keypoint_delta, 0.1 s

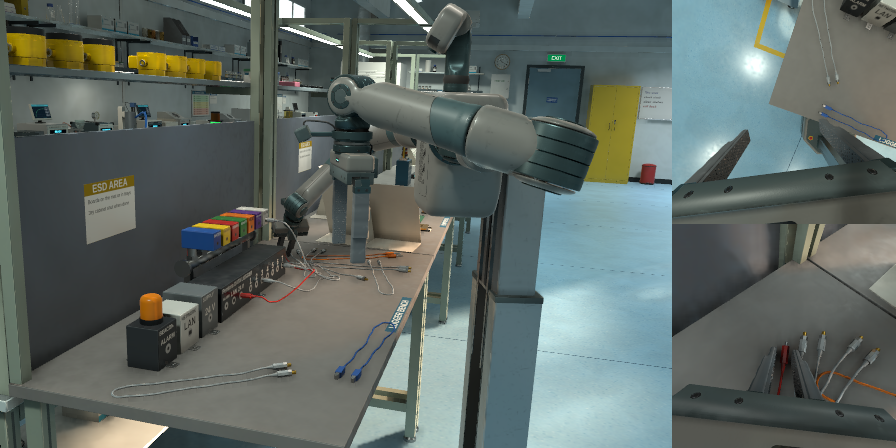R -179 587 2224, -21 82 54, 93 0 36, 27. L 30 256 1035, 0 100 0, -22 0 97, 128. Base. Camera 1405, 1 21 98, 100 -4 0

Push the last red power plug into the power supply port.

R500500501526500509476500490 L500500500500500500500500500 B500500500
